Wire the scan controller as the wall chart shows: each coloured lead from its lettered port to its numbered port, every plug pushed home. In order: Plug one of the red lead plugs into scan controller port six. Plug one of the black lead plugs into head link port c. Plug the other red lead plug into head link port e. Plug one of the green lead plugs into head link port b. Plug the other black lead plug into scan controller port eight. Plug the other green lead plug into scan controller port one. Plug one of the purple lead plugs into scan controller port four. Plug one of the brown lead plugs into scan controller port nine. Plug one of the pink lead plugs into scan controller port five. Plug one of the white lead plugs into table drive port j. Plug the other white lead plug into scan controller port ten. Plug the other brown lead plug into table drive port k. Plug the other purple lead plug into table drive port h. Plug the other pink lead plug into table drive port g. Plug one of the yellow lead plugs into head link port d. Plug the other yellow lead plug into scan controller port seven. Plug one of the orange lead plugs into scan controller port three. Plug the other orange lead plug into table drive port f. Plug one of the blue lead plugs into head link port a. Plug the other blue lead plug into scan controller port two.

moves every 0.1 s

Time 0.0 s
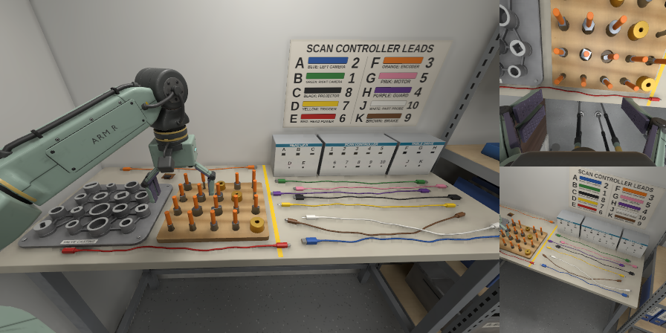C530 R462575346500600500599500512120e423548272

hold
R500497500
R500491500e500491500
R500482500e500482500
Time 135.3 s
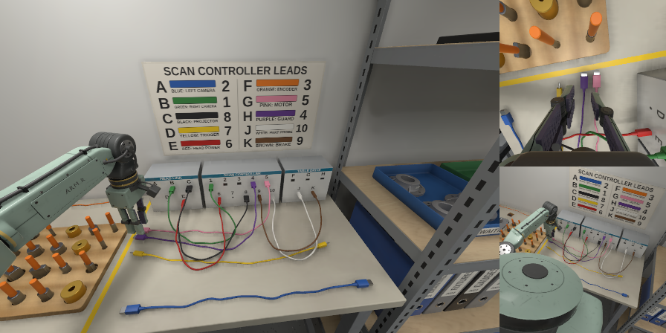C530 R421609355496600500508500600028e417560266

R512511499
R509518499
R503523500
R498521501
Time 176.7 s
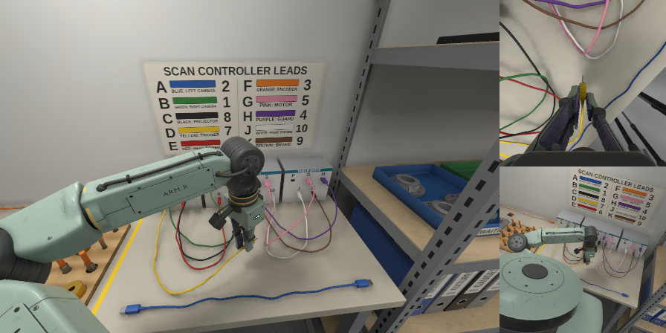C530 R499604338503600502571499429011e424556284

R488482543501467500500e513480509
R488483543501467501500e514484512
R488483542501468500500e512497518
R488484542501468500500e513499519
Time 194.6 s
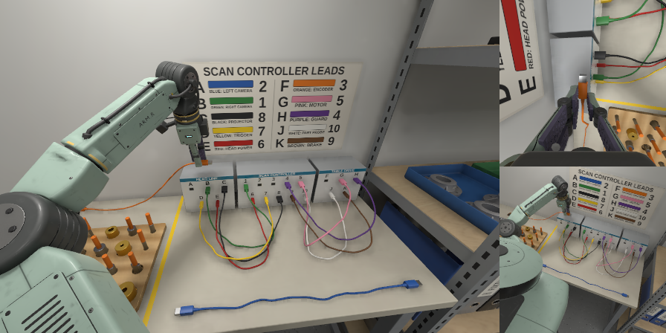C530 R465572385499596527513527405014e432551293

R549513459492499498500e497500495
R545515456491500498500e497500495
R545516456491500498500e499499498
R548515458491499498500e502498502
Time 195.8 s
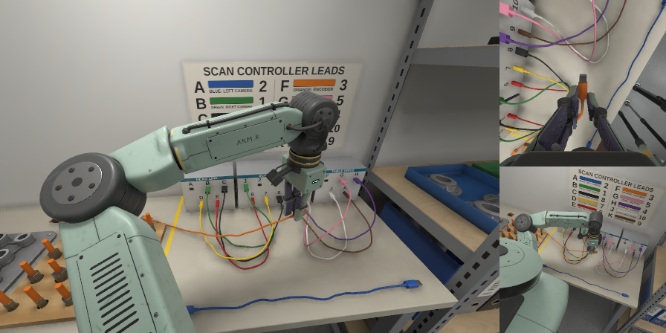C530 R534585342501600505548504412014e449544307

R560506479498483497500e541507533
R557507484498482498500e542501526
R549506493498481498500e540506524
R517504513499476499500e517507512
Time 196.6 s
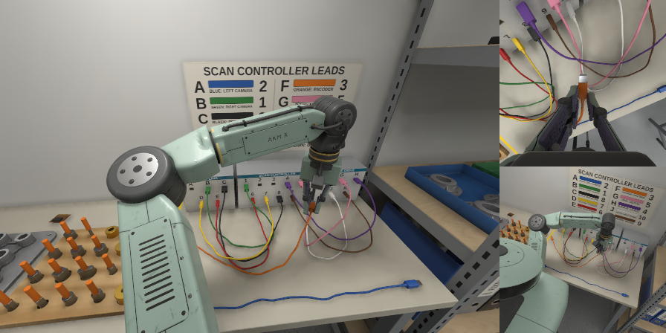C530 R543588354501600503595501467014e462546317

R465501541501469502500e491496493
R465501540501470502500e495496495
R470503537501474501500e497498497
R476506533501483500500
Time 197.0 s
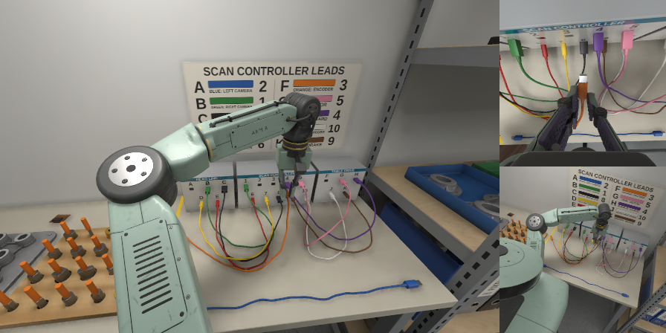C530 R529589371498600503600502508014e459545315

R482510530501492500500
R489514526
R494515522
R498511513
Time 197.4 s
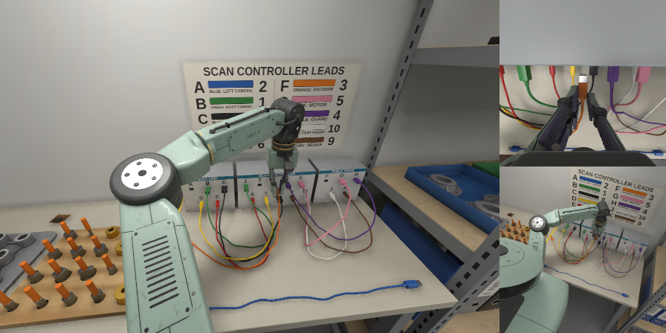C530 R524595381497600503599502512014e460550318

R499504505
hold
R500500500
hold
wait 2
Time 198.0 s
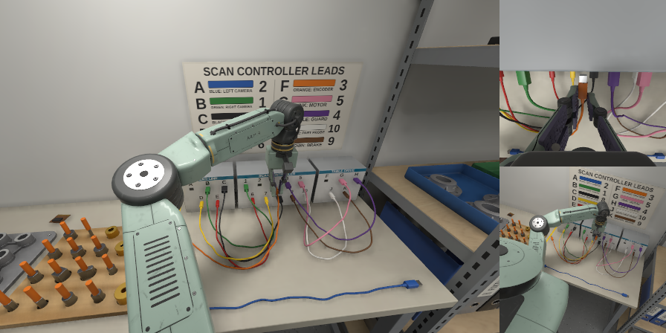C530 R524596381497600504599502512014e461550319

R500500503500499501500
R500500506
R500500508499499501500
R499500509e506499502
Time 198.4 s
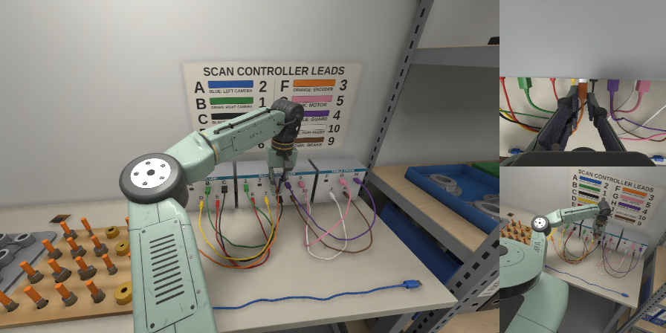C530 R524596383496600503599503513014e463551320

R499500510e505499501
R499500510e505500502
R499500511
R499500511
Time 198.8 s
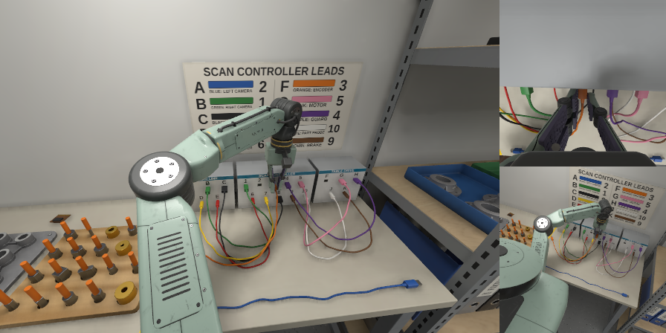C530 R524596387496600501599504513014e465551322

R499501510
hold
R500501502
R500501499
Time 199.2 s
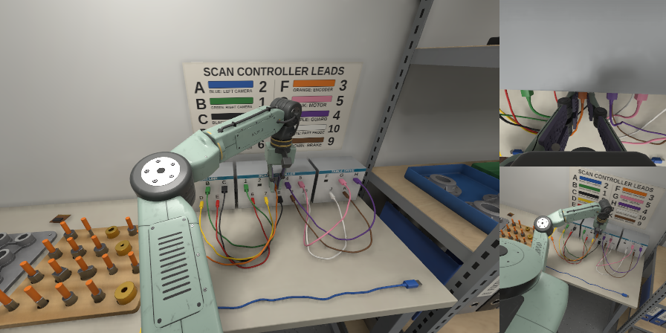C530 R524596388496600502599504513014e466551322

R500501498
R500500498
hold
hold
R500500499500500500511
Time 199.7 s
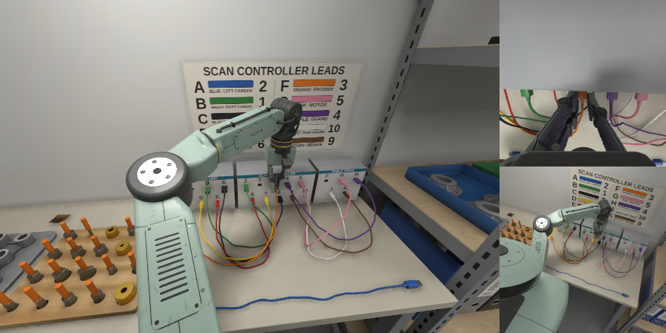C530 R524596387496600503599504513014e465551321

hold
hold
hold
hold
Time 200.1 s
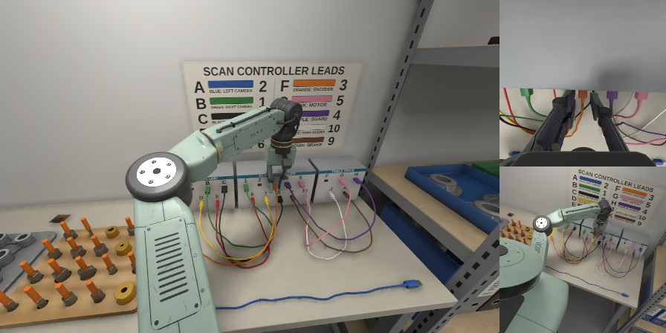C530 R524596387496600503599504513025e464551321

hold
R501496498
R501490496
R495482492500499500507
R483477487500497499500e487486487
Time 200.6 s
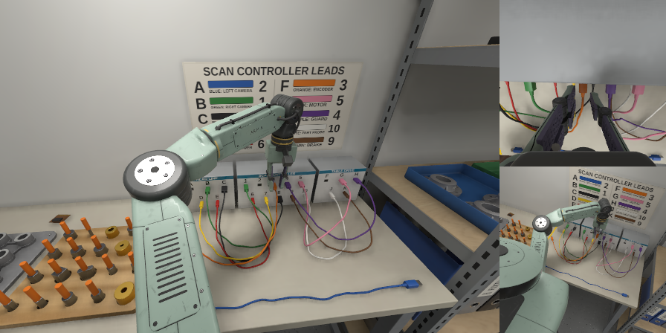C530 R523592385496600503599504514025e464549320

R467480483500493499500e474487479
R450490482500487499500e463492473
R442500483499484499500e459498469
R437503482499482500500e459500466
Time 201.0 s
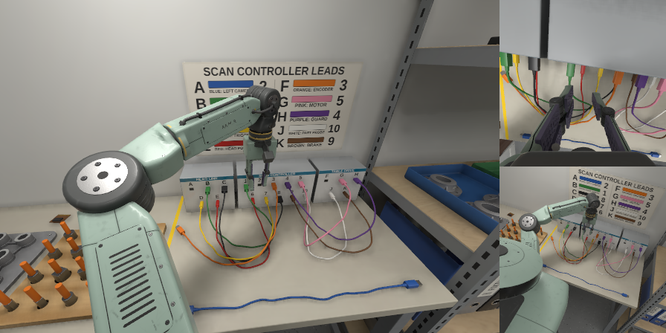C530 R505587378497600503596502529032e450545308

R437502482499482500500e462500464
R439502482500483499500e467500464
R439502483500483499500e470501463
R438502483500482500500e473503464
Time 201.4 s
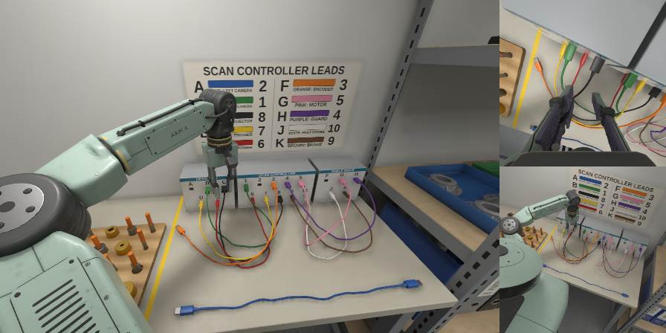C530 R478587370497600503585501553032e434545292

R440504483500483500500e476504466
R440508483500483500500e479505467
R447520485499487500500e481510471
R461536489499494500500e483518480
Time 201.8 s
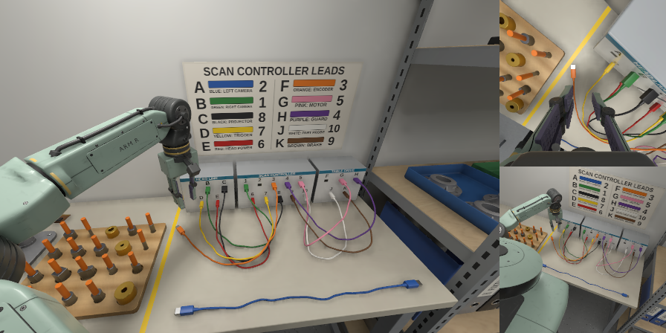C530 R453592363497600502570500572032e425548278

R477543495e486521488
R489539499e491518495
R497526500
R500513500
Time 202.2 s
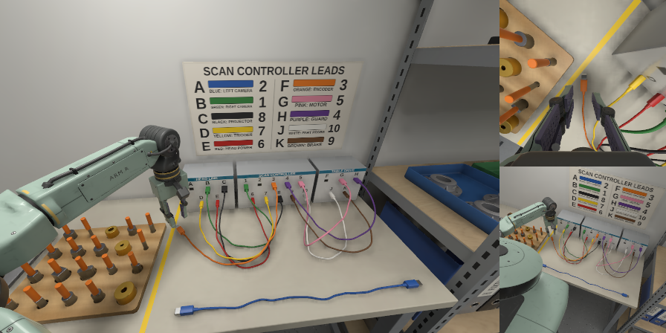C530 R447607361497600502569501572032e421556275

R501504500
hold
hold
hold
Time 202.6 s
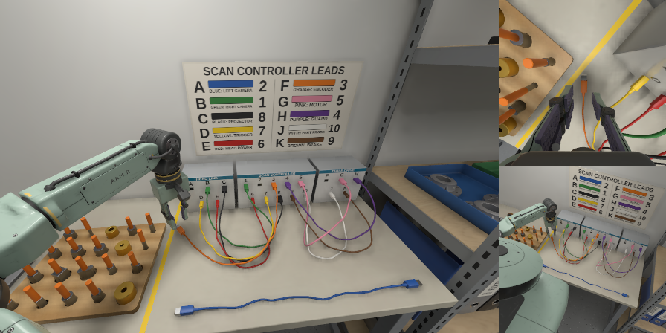C530 R447608361497600502569501572032e420556275

R502507499501500500495
R505515497501501500500
R505520496
R504520497
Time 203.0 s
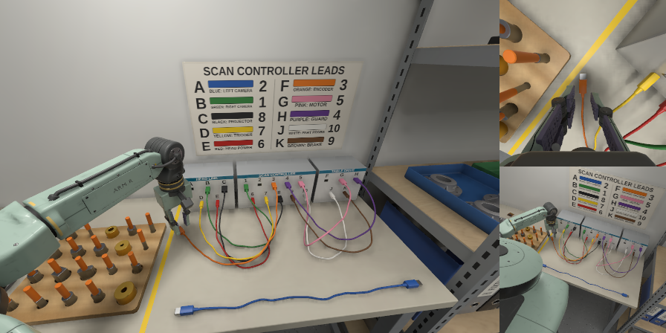C530 R449615360497600503570500572027e419559274

R502518499e498506499
R500514500e499504500
R499508500e499503500
Re499502500
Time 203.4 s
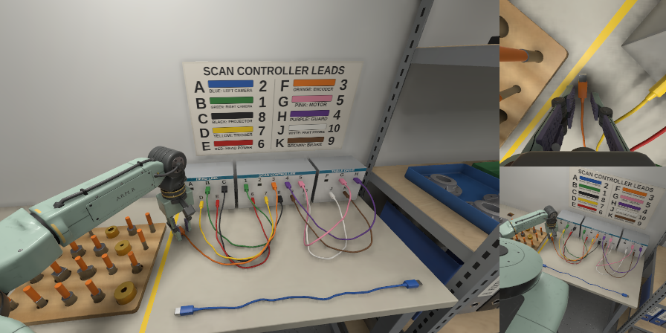C530 R449620360497600503570500572027e418561274

hold
R500500500500501500473
hold
hold
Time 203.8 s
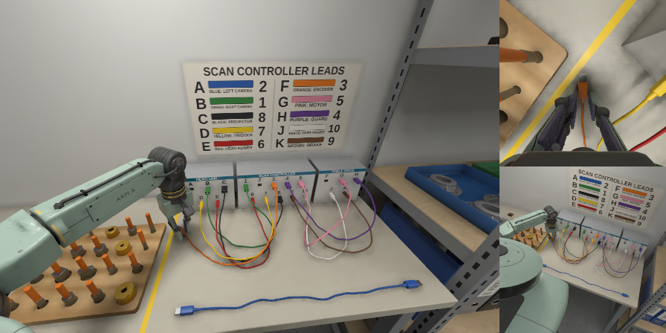C530 R449620360497600503570500571016e418562274

hold
hold
hold
hold
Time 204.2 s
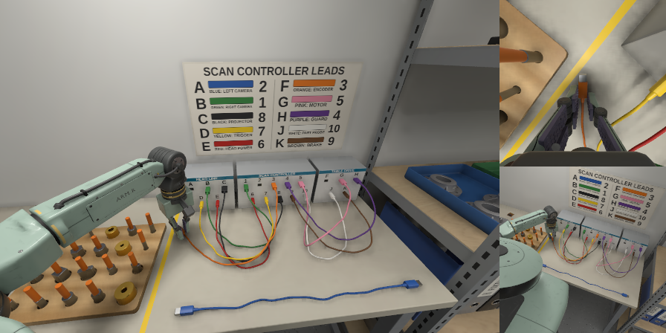C530 R449620360497600503570500571014e418562274

hold
hold
hold
R501492500
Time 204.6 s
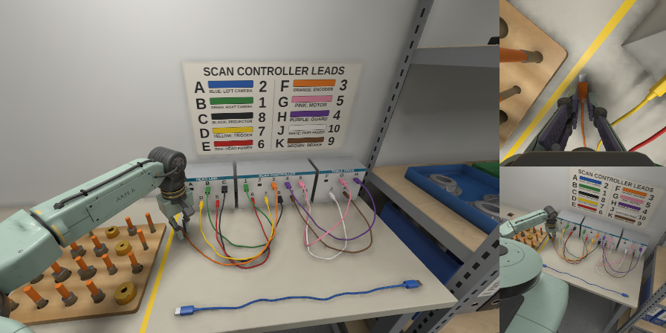C530 R449620360497600503570500571014e418562274

R501482499
R501465499500502500500e505483498
R502451499500504500500e508476499
R508442500500507500500e511474503
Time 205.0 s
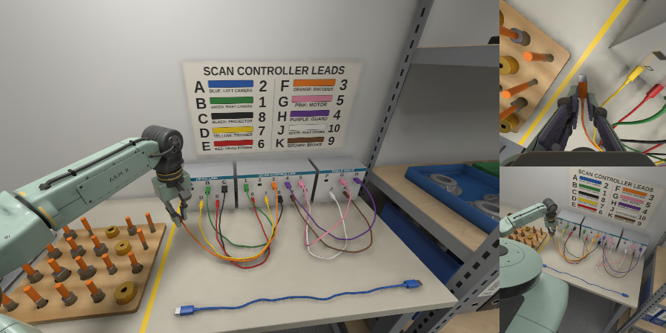C530 R449606360497600503572500569014e420555273

R517444501499509500500e513476508
R537460505499509500500e516481518
R555482509500509500500e518487527
R566495511500510500500e520491532
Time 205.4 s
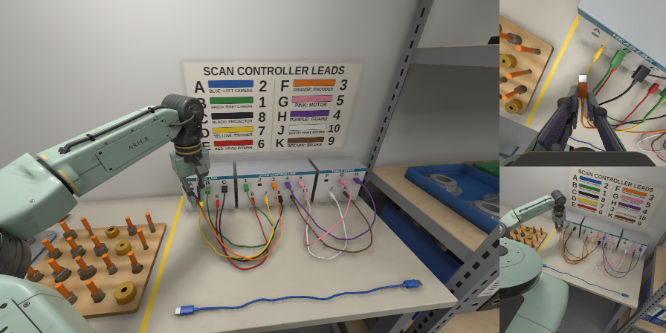C530 R467589362497600503582500558014e427547280

R567499511500510500500e522494535
R567500511500509499500e524501539
R567500511500509499500e526510543
R566501511500510499500e530508542
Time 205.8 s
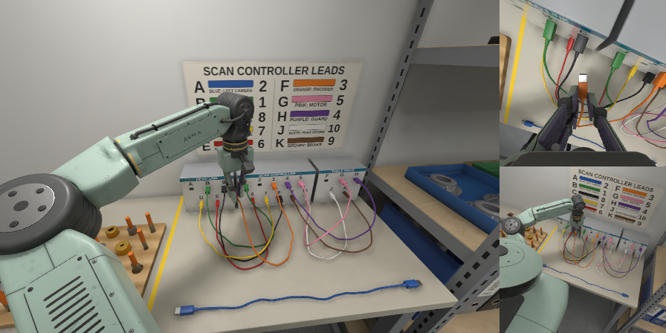C530 R496588367498600503589500546014e437547297

R566501512500510500500e536501538
R566500511501509500500e540498535
R566500511501509499500e542498532
R567500511501509499500e546499531
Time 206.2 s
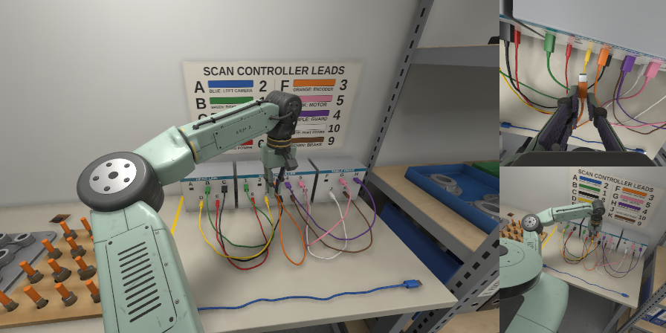C530 R524589372498600503594500533014e454547313

R566500511500509499500e550500528
R565500511501509500500e552501525
R565500511501510500500e555503522
R565500512501510499500e558504519
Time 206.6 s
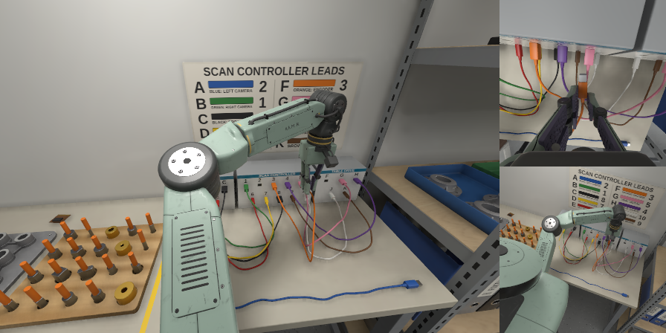C530 R552589377499600503598501519014e477547324

R562501512501509499500e558505514
R549504513501506499500e549506509
R537508514
R521513517501501499500
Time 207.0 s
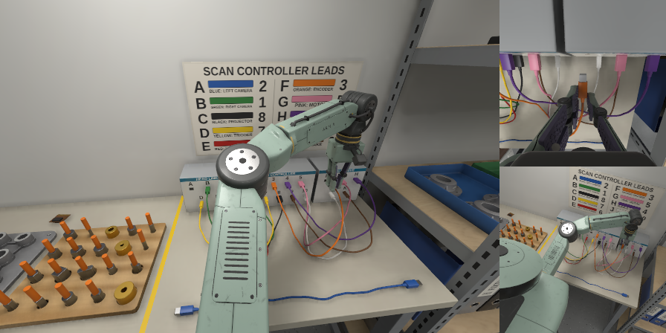C530 R572591382500600503599500512014e499550329

R508516519
R501512514
R499506506
hold
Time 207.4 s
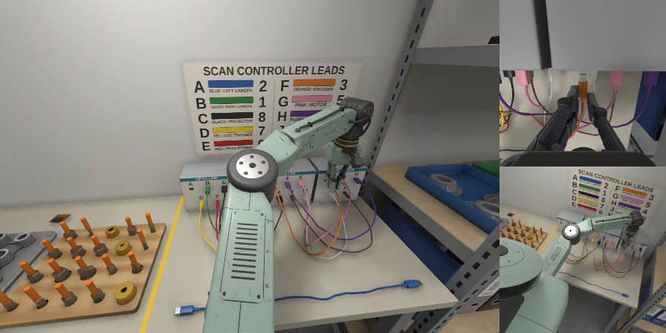C530 R573595387500600504599500511014e504553330

R500500501
R500500501
hold
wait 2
R499500502500500501500
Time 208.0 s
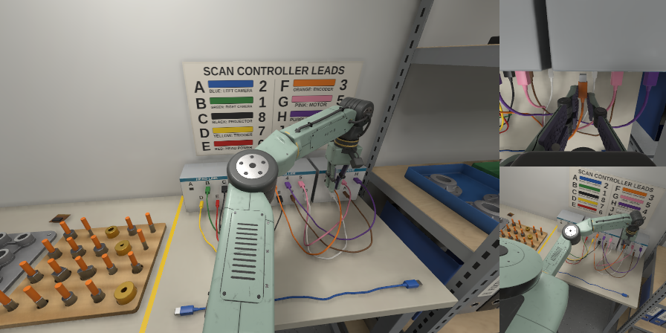C530 R573595387500600504599500512014e504553330

R499500505500499501500
R499500507
R499500509
R499500510
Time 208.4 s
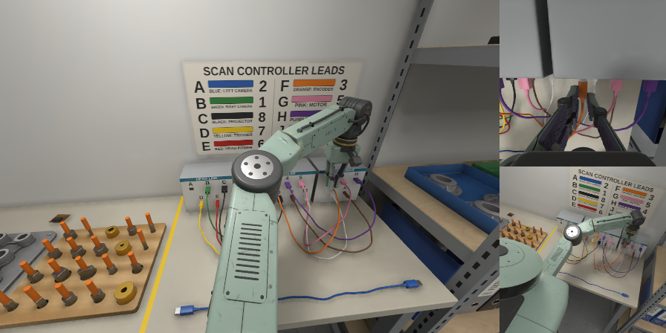C530 R573595390499600503599501512014e506554330

R499500510
R499500511
R498500511
R499501511
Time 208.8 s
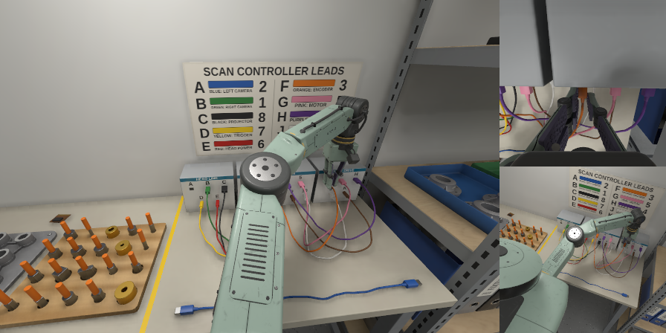C530 R572595392499600501599501512014e510555331

R499501509
R499501505
R500500499
R500500498
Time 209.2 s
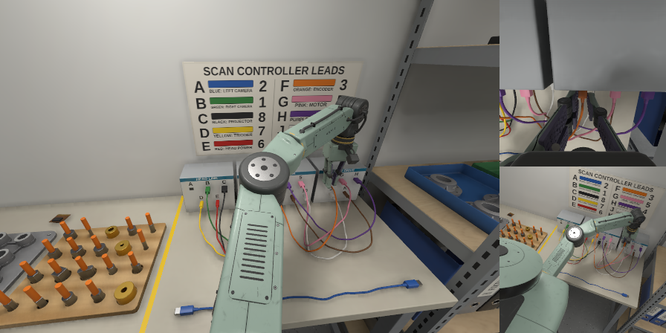C530 R572595393499600503599501512014e509555331

hold
hold
R499500498500500500511
hold
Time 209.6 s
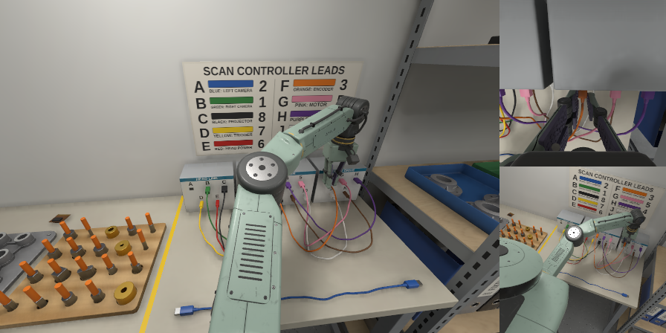C530 R572595392499600504599500512015e508555330

hold
hold
R501499500
R501492498e503493498
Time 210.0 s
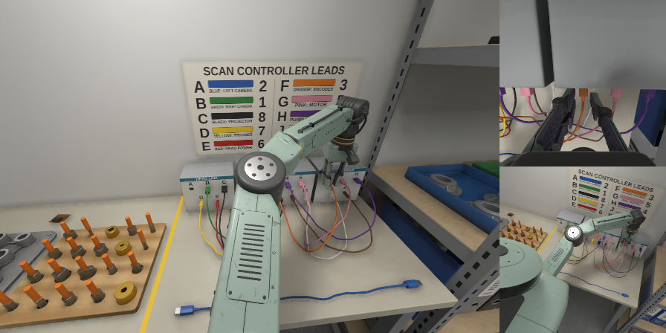C530 R572595392499600504599500512025e508555331

R499485493500500500507e498488496
R490478483500497500500
R477478473500492500500
R462485464500484500500
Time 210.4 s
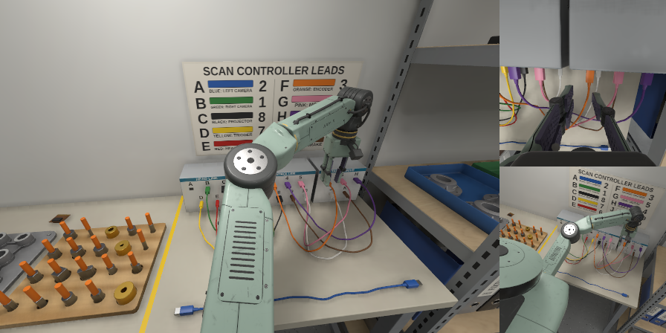C530 R568587385499600505598500517032e500549328

R451495458499478500500e433483485
R446501456499475500500e432489482
R446501456499474500500e435500481
R447501457498474500500
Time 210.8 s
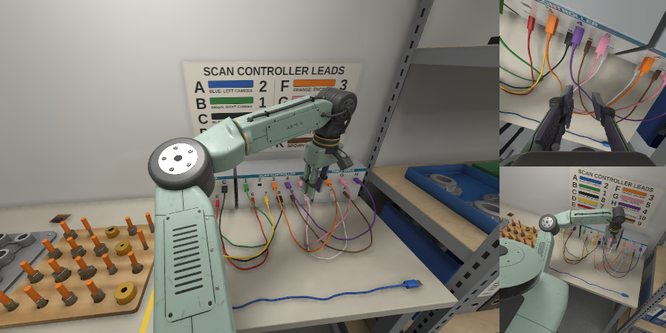C530 R547586367498600505587499550032e471545321

R447502457498475500500
R447501457499474500500
R446501456498474500500e447501462
R447502456498474500500e450509462
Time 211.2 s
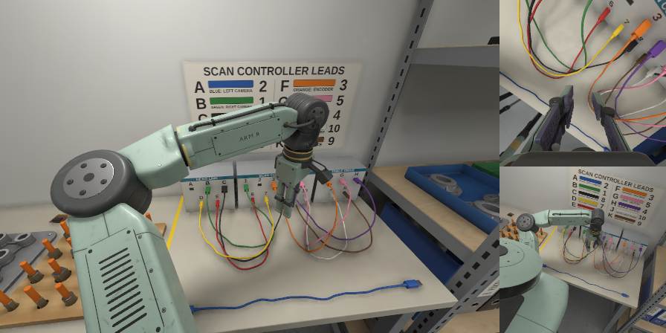C530 R525587349497600504563499578032e448544307

R446502456498474500500
R446501456499474500500
R446501456499474500500
R447502457499474501500e466500434
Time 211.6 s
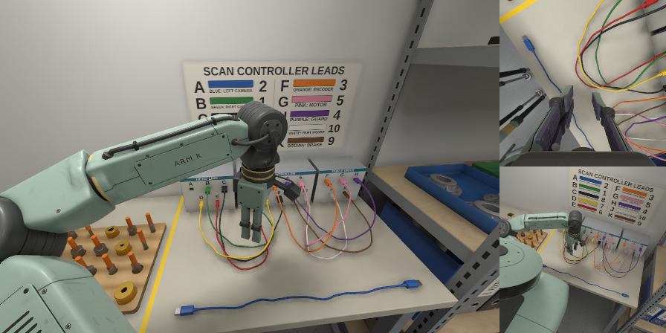C530 R502587330497600503530498596032e428547284

R447502458498474501500e472498428
R446504456498474500500e475506424
R449509458499477500500
R458526467499486500500e488515434
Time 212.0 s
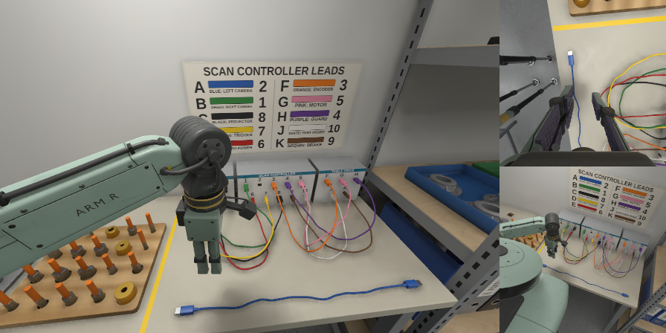C530 R483589314497600501497499600032e418551253

R469541476499494500500e494515447
R482543486
R493535495
R498521499
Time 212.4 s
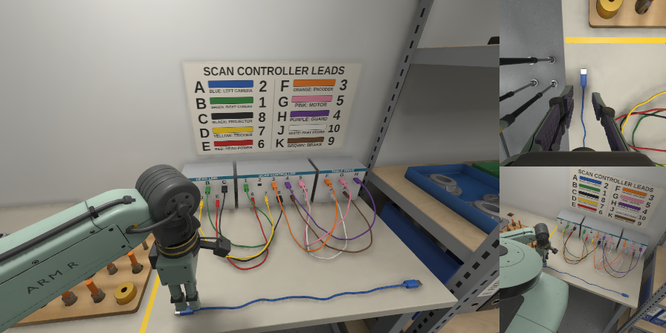C530 R472606306497600500489500599032e415558238

R499509500
hold
hold
hold
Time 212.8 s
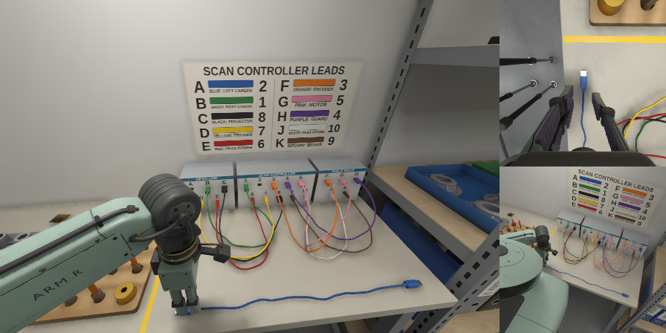C530 R472608306496600500489500599032e415559238

R500508500500500500495
R500515501
R500520501
R500521501
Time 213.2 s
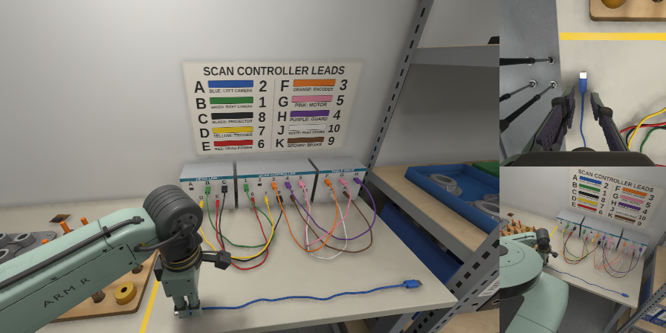C530 R471615306497600500489500599027e414561239

R500518500
R500514500
R500508500
hold
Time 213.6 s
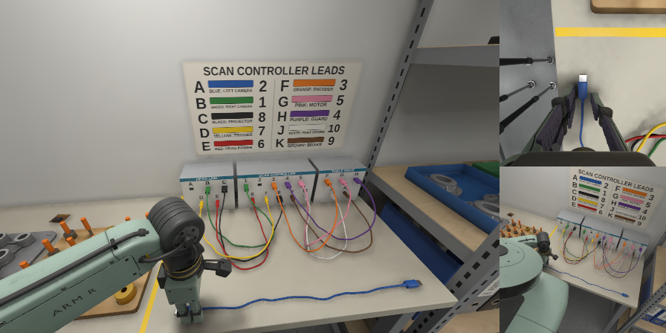C530 R471620306497600500489500599027e413564239

hold
R500500500500500501473
hold
hold
hold
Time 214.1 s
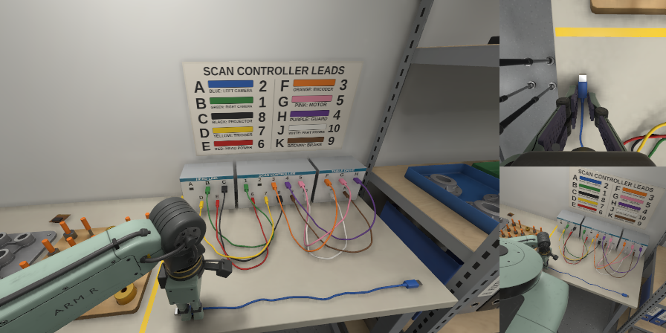C530 R471620306496600500489500599015e413564240

hold
hold
hold
hold
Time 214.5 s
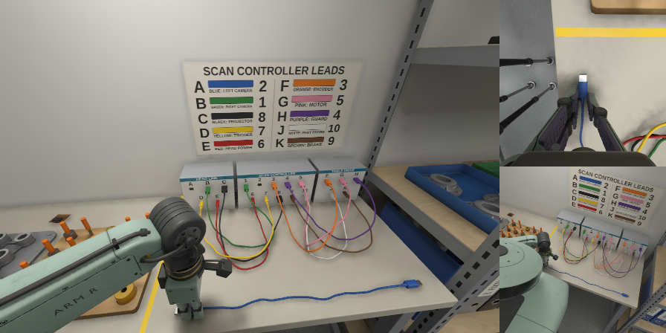C530 R471620306496600500489500599014e413564240

hold
hold
R500492500
R500483500500502500500
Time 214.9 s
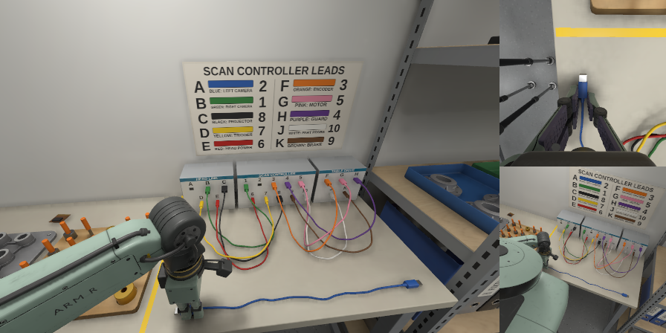C530 R471619306496600500489500599014e413563239

R500473503500508500500
R499469508499516500500
R495471522499524500500e500496521
R492479535499529500500e501491525
